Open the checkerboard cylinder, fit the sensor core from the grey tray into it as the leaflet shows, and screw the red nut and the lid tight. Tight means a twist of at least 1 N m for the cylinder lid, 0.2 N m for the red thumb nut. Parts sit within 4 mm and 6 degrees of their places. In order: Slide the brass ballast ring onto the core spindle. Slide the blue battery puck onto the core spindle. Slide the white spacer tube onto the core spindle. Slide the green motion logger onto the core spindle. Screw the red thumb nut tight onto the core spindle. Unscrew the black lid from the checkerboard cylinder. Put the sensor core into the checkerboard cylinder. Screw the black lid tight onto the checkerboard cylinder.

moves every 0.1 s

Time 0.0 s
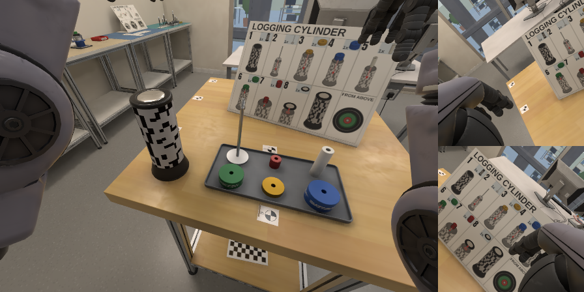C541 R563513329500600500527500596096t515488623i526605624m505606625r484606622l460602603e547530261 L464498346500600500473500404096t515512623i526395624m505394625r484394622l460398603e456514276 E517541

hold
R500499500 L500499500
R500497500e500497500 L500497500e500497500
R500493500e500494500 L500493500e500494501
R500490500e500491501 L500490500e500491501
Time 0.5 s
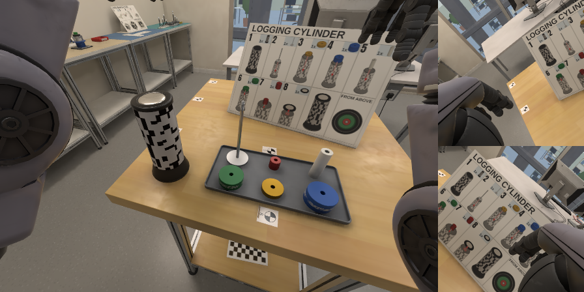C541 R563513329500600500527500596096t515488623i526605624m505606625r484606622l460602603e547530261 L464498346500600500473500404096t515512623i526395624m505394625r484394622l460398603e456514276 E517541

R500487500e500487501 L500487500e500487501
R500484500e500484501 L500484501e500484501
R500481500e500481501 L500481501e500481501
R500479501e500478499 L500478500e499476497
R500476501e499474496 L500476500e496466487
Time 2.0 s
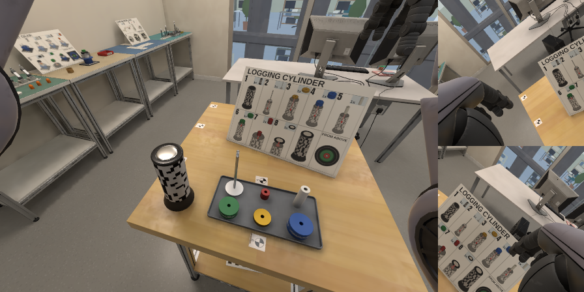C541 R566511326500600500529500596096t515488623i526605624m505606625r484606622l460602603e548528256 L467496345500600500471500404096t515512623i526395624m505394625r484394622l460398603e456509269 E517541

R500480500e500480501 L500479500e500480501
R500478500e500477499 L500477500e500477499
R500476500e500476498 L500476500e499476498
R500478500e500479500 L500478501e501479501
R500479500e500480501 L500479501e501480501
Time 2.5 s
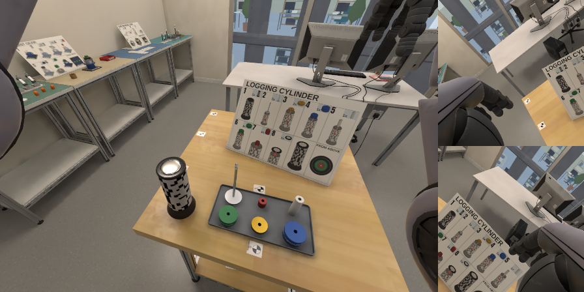C542 R563509325500600500529500596096t515488623i526605624m505606625r484606622l460602603e546526255 L464494344500600500471500404096t515512623i526395624m505394625r484394622l460398603e453507268 E517541

R500478500e500478499 L500478500e500478499
R500477500e500476498 L500476500e500477498
R500480500e500480501 L500478500e501481502
R500478500e500479500 L500478500e500480501
R500478500e500478499 L500479501e500478499
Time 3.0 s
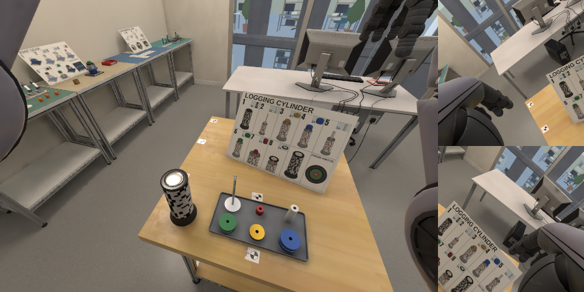C541 R564510326500600500529500596096t515488623i526605624m505606625r484606622l460602603e546527257 L465495345500600500471500404096t515512623i526395624m505394625r484394622l460398603e454508270 E517541

R500477500e500477499 L500478500e500478499
R500479500e500479500 L500478500e500479500
R500478500e500479500 L500478500e500479500
R500480500e500480500 L500479500e500480501
R500478500e500477499 L500478500e500478498
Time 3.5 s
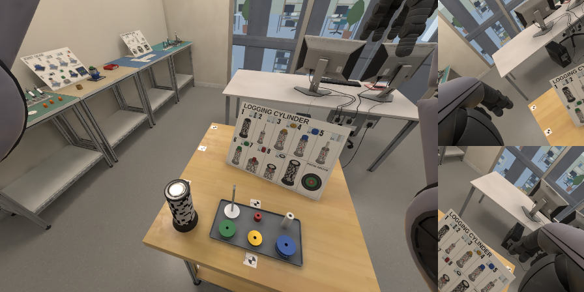C541 R563510327500600500529500596096t515488623i526605624m505606625r484606622l460602603e546527257 L465495346500600500471500404096t515512623i526395624m505394625r484394622l460398603e453508271 E517541

R500478500e500477499 L500477500e500477498
R500477500e500477499 L500477500e500478500
R500477500e500477499 L501477501e500478499
R500478500e500478499 L501477501e500478499
R500478500e500478500 L500477500e500478499
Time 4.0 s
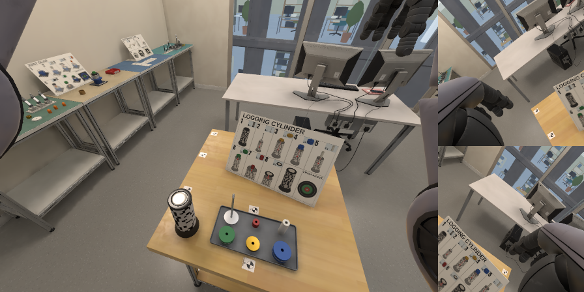C542 R564511326500600500530500595096t515488623i526605624m505606625r484606622l460602603e546528256 L465496345500600500470500404096t515512623i526395624m505394625r484394622l460398603e453509270 E517541

R500479500e500479500 L500478500e500480502
R500479500e500480501 L500479500e501482504
R500481500e500483502 L500481500e503489510
R499483500e500487504 L500484500e505497518
R500488500e500490504 L500488501e504498515
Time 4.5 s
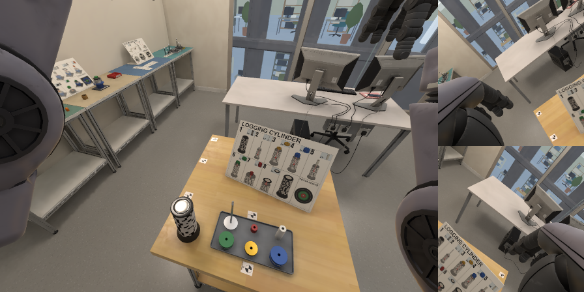C542 R565511326500600500528500596096t515488623i526605624m505606625r484606622l460602603e549529257 L466496344500600500472500404096t515512623i526395624m505394625r484394622l460398603e457512273 E517541

R500491500e500492502 L500491500e502494506
R500493500e500493500 L499494499e500493500
Re500496499 L500497499e499496499
Le500498499
L500499500
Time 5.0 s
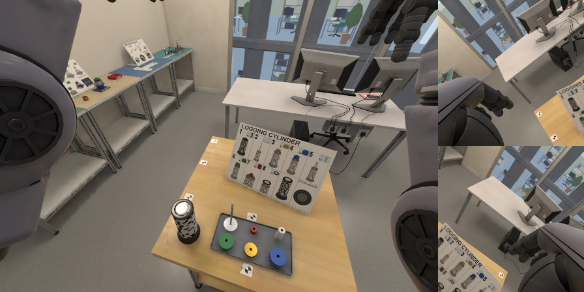C542 R565513326500600500529500596096t515488623i526605624m505606625r484606622l460602603e548531258 L466498344500600500472500404096t515512623i526395624m505394625r484394622l460398603e457515275 E517541

hold
hold
hold
R500498499 L500498500e500499501
R500494499e500494500 L500494500e500495501
R500489500e500488499 L500489500e500490501
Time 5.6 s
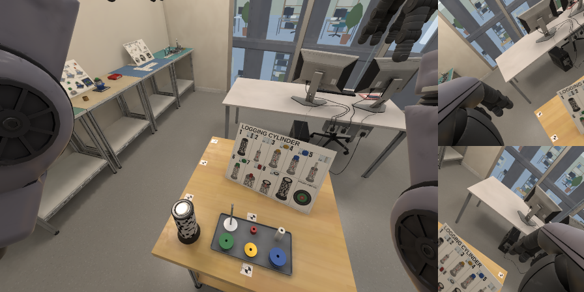C542 R565513325500600500529500596096t515488623i526605624m505606625r484606622l460602603e548530258 L466498344500600500472500404096t515512623i526395624m505394625r484394622l460398603e457514274 E517541

R500484501e500484500 L500485500e500485500
R500480500e500479499 L500480500e499478497
R500476500e500473496 L500475500e496464485
R500474500e499470494 L500473500e494459479
R500475500e500473496 L500475500e497468488
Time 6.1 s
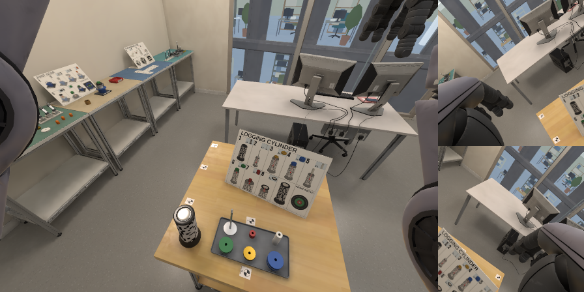C542 R564512326500600500529500596096t515488623i526605624m505606625r484606622l460602603e546528257 L465497345500600500471500404096t515512623i526395624m505394625r484394622l460398603e454509271 E517541

R500476500e500476498 L500476501e499475497
R500478501e500479500 L500477501e500479500
R500479500e500480501 L500478500e501480502
R500480500e500480501 L500479501e501480501
R500478500e500478500 L500478500e500479500
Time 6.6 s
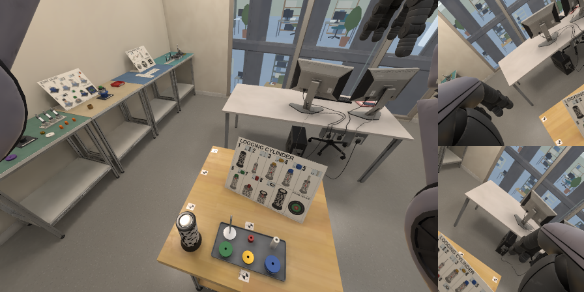C541 R563510327500600500529500596096t515488623i526605624m505606625r484606622l460602603e545526257 L464495346500600500471500404096t515512623i526395624m505394625r484394622l460398603e453506271 E517541

R500478500e500478499 L500478500e500479499
R500479500e500479499 L500479500e500479499
R500478500e500478499 L500478500e500478499
R500479500e500480500 L500479501e500480501
R500478500e500478500 L500477500e500478499
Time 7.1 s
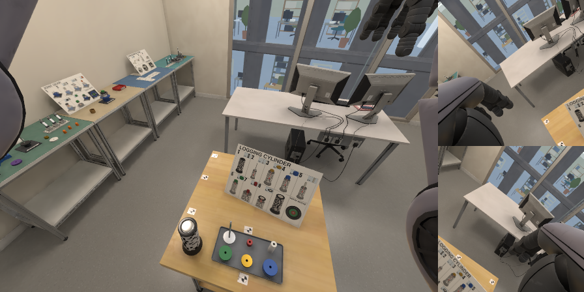C541 R565510329500600500528500596096t515488623i526605624m505606625r484606622l460602603e548526259 L466495346500600500472500404096t515512623i526395624m505394625r484394622l460398603e456507271 E517541

R500478500e500477499 L500477500e500477499
R500478500e500478500 L500478500e500479500
R500478500e500478500 L501478501e500479500
R500478500e500478500 L500478500e500478500
R500479500e500479500 L500478500e500480501
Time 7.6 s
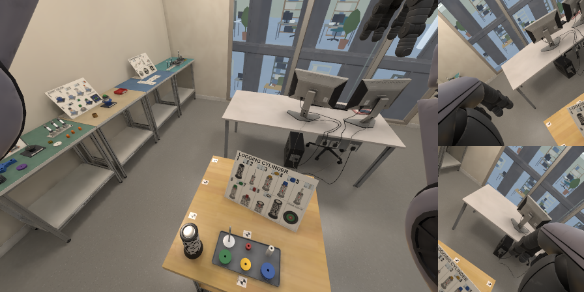C542 R564512325500600500530500595096t515488623i526605624m505606625r484606622l460602603e545528256 L465498345500600500470500405096t515512623i526395624m505394625r484394622l460398603e453509270 E517541

R500481500e500483503 L500481500e504490512
R500485500e501490506 L500486500e507502523
R500491500e500494504 L500492500e504502515
Re500496501 L500496500e501497503
hold
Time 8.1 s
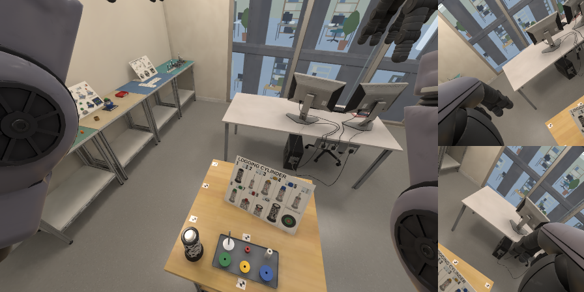C541 R564514328500600500528500596096t515488623i526605624m505606625r484606622l460602603e548531260 L465499346500600500472500404096t515512623i526395624m505394625r484394622l460398603e457515277 E517541

hold
hold
R500499500
B501503500
B502511500
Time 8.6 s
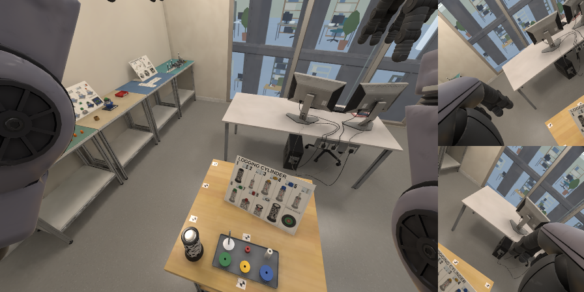C541 R564514329500600500528500596096t515488623i526605624m505606625r484606622l460602603e548531260 L465499346500600500472500404096t515512623i526395624m505394625r484394622l460398603e457515277 E517541

B503520500
B504528500
B505536500
B506543500
B507551501
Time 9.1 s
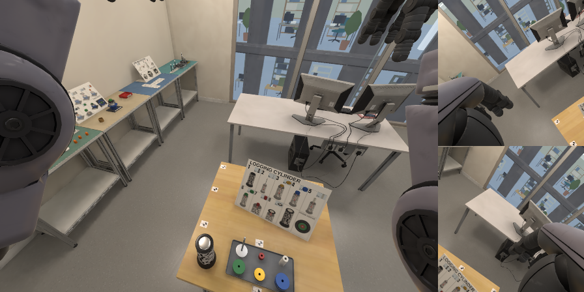C541 R562514328500600500529500596096t515488623i526605624m505606625r484606622l460602603e548532259 L464499347500600500471500404096t515512623i526395624m505394625r484394622l460398603e457516276 E517541

B508555501
B509560500
B510564500
B510565500
B510567500
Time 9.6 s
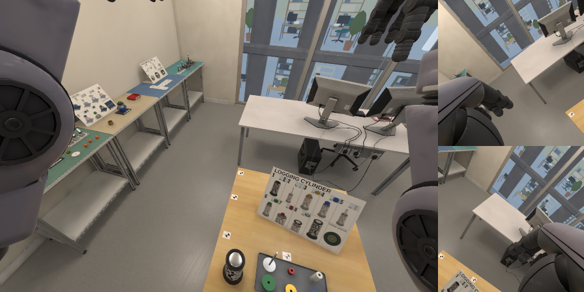C541 R563512333500600500529500596096t515488623i526605624m505606625r484606622l460602603e549529263 L465497351500600500471500404096t515512623i526395624m505394625r484394622l460398603e459513280 E517541

B510568500
B510567501
B510564501
B509561500
B509557500
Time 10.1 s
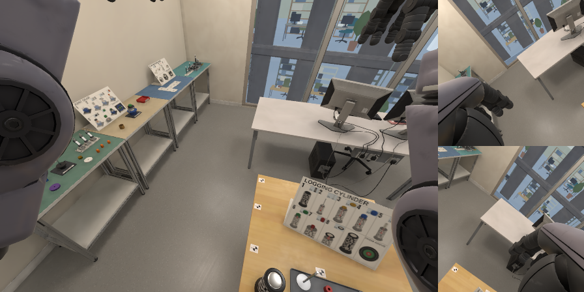C542 R561515331500600500529500596096t515488623i526605624m505606625r484606622l460602603e547532261 L462500349500600500471500404096t515512623i526395624m505394625r484394622l460398603e456516279 E517541

B508551500
B507546500
B505538500
B504530501
B503522501
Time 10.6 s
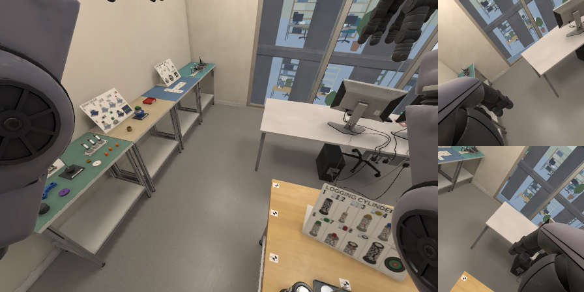C541 R559517330500600500528500596096t515488623i526605624m505606625r484606622l460602603e544534262 L460502348500600500472500404096t515512623i526395624m505394625r484394622l460398603e453518278 E517541

B502513500
B501505499
hold
hold
hold
hold
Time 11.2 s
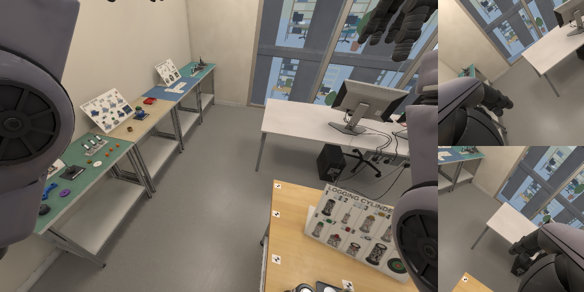C541 R564514328500600500528500596096t515488623i526605624m505606625r484606622l460602603e547531259 L465499345500600500472500404096t515512623i526395624m505394625r484394622l460398603e456515276 E517541

R507509508507503498500 L498504517505494499500
R515520514514506497500 L497507533509488497500
R517527511516508498500 L495509539511486497500
R518528504515509498500 L494507538512486497500
R519531496515510499500 L493507538513486497500
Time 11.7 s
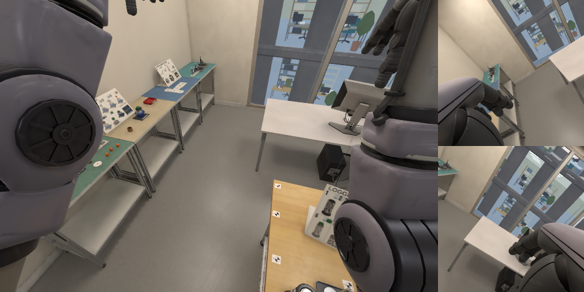C541 R570522332504598520537480591096t515488623i526605624m505606625r484606622l460602603e548555269 L463502359502599513489514402096t515512623i526395624m505394625r484394622l460398603e457522281 E517541

R520533488514510500500 L492506536514486498500
R520537481513511501500 L492507536514487499500
R519539477511511502500 L492505534515488499500
R518544477508511503500 L490504533516488499500
R516546479504510504500 L491504530516489499500
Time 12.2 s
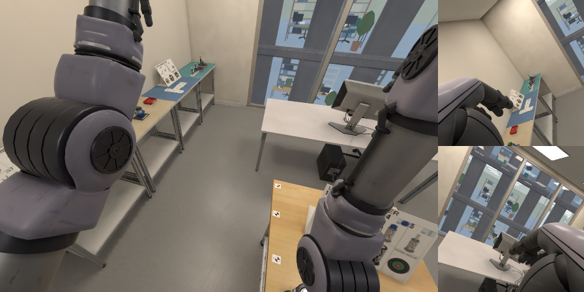C541 R582544323509589544556458572096t515488623i526605624m505606625r484606622l460602603e547588270 L457505381499591541515541410096t515512623i526395624m505394625r484394622l460398603e459533289 E517541

R514547480502510505500 L492503528516491500500
R513548480501509506500 L492503527517491501500
R511546480500508506500 L493502524518492501500
R511546477499509506500 L495502523518493502500
R509544475499509505500 L496502520518495503500
